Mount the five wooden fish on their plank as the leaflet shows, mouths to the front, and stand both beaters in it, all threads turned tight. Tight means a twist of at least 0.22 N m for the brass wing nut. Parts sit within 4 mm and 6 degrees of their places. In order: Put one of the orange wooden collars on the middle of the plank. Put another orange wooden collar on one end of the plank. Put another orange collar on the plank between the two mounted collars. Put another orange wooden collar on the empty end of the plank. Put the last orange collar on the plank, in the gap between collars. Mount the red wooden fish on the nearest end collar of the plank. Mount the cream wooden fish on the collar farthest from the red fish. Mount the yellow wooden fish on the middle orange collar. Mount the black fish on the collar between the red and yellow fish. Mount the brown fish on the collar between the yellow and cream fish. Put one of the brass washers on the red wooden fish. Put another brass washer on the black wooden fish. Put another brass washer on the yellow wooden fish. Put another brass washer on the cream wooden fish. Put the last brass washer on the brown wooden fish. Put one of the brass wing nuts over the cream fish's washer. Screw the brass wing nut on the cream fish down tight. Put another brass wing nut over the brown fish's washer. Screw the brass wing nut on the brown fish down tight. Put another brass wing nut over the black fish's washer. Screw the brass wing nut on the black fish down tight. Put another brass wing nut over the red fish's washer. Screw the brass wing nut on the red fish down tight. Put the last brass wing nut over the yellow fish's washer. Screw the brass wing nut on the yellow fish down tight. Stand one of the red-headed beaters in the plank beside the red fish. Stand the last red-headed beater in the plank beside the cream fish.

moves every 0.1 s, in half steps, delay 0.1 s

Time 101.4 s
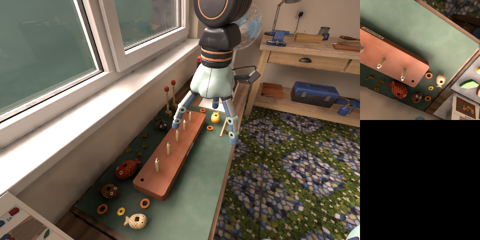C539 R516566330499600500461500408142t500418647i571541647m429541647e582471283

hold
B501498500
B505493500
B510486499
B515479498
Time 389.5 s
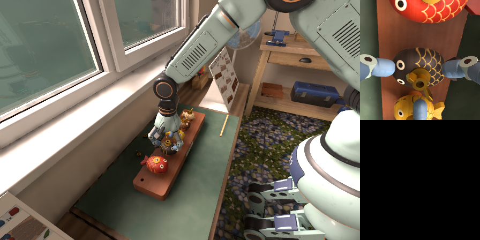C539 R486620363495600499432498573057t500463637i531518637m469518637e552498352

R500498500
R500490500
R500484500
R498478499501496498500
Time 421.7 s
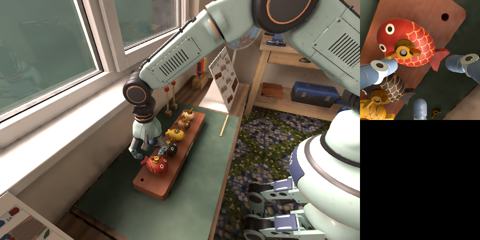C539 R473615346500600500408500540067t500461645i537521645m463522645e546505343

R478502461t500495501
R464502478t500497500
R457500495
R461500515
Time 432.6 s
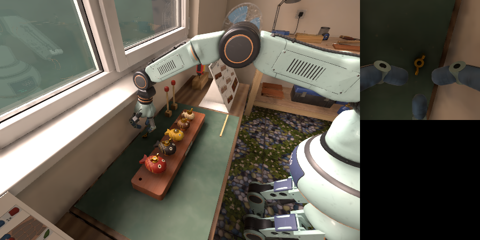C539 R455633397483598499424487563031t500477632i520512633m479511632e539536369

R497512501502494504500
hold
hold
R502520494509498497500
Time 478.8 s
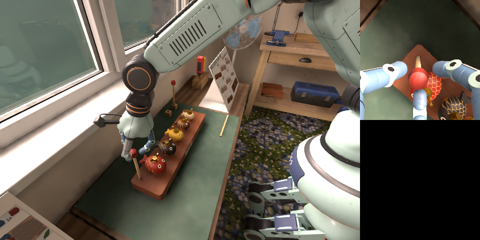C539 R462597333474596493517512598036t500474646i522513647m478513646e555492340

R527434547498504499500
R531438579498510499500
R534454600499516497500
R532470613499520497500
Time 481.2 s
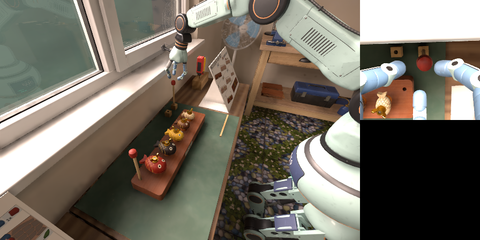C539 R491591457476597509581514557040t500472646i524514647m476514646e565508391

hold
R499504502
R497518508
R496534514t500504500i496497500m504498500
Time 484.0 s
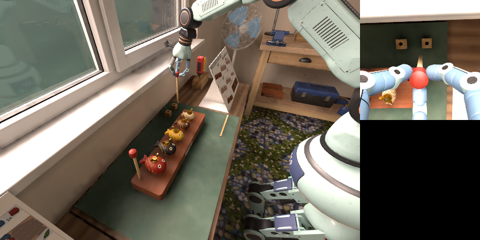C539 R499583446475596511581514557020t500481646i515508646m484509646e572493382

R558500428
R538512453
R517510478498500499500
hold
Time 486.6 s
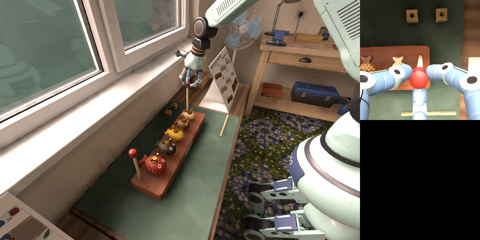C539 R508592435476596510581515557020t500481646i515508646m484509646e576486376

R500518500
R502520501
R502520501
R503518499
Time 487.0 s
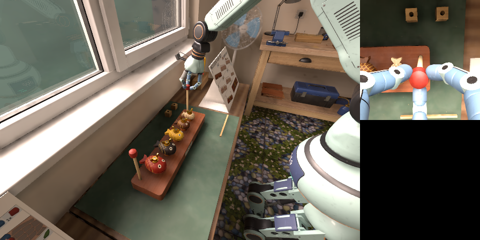C539 R508596435476596510581514557020t500481646i515508646m484509646e575487378

R501514498t500508497i492493496m509494496
R500508500t500503499i497498499m503498499
R500502500t500499500i501501500m499501500
Rt500497500i503502500m497502500
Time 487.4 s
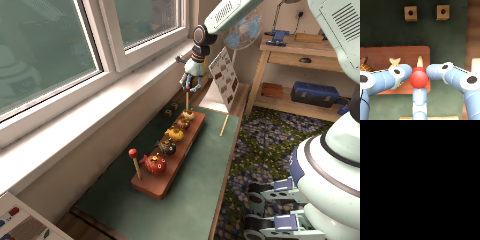C539 R509598435476596510581515557022t500480646i516509647m484509646e574488378

Rt500495500i504502500m496502500
Rt500494500i507504500m494503500
Rt500496500i505503500m496503500
hold
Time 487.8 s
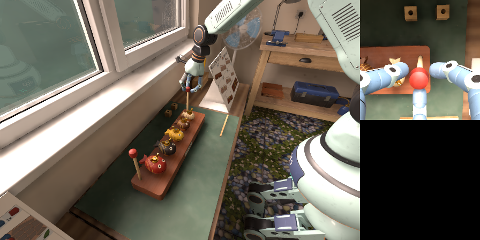C539 R509598435476596510581515557034t500474646i521512646m479512646e574488378

hold
hold
R509476497499500497500i501501500m499500500
R524450490497500493500
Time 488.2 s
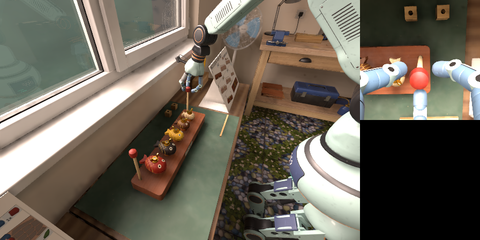C539 R509596435476597510581514557036t500474646i522513646m478513646e575487377

R551438478494500487500
R574438468492500480500t500493500i506503500m494503500
R593448461490500476500t500481500i516509500m484509500
R597462459490500476500t500479500i518510500m482511500
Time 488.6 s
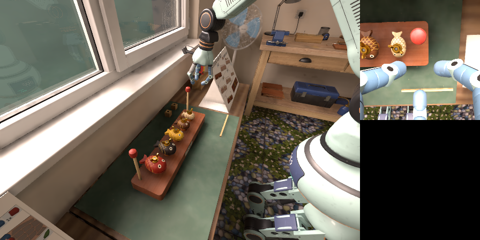C539 R525583428489599505582507556048t500467646i528516647m472516646e584478370

R582472464492500480500t500485500
R561480474494500484500
R533490486
Ri501501500
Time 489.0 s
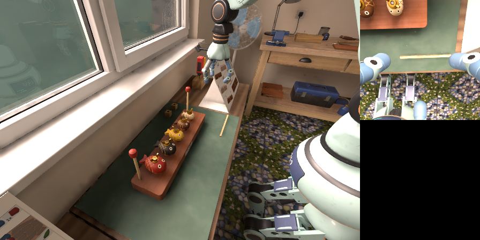C539 R538578422499600501583501556079t500453646i541523646m459524646e589473366

hold
hold
hold
hold
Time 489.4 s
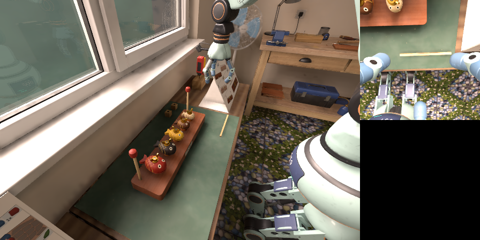C539 R538579422500600500583500556079t500452646i541524646m459524646e589473366

hold
hold
hold
hold
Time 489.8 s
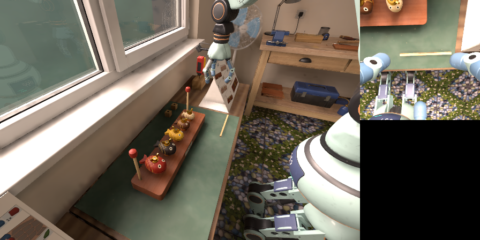C539 R538579422500600500583500556079t500452646i541524646m459524646e589473366

hold
hold
hold
hold
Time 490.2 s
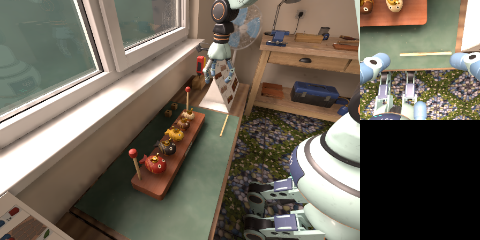C539 R538579422500600500583500556079t500452646i541524646m459524646e589473366

done
